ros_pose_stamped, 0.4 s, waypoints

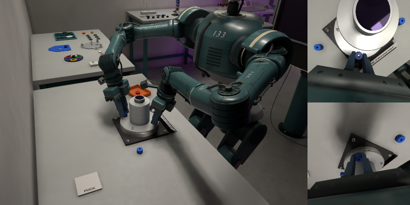R 443 -58 57, -17 22 -96, -77 -63 -1, 21. L 345 40 57, 17 -22 -96, -77 -64 1, 21. Base. Camera 676 739 593, -36 -78 -51, -91 40 2
right_pose: {position: {x: 0.4429, y: -0.0577, z: 0.0571}, orientation: {x: -0.895, y: 0.423, z: 0.127, w: 0.065}}
right_gripper: {position: 0.0209}
left_pose: {position: {x: 0.3452, y: 0.0397, z: 0.0568}, orientation: {x: 0.895, y: -0.422, z: 0.126, w: 0.062}}
left_gripper: {position: 0.0208}
base: {forward: 0.0000, left: 0.0000, turn_left: 0.000}

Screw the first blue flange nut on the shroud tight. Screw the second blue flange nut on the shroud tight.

right_pose: {position: {x: 0.4405, y: -0.0583, z: 0.0581}, orientation: {x: -0.685, y: 0.713, z: 0.101, w: 0.106}}
right_gripper: {position: 0.0149}
left_pose: {position: {x: 0.3479, y: 0.0412, z: 0.0567}, orientation: {x: 0.685, y: -0.714, z: 0.098, w: 0.106}}
left_gripper: {position: 0.0148}
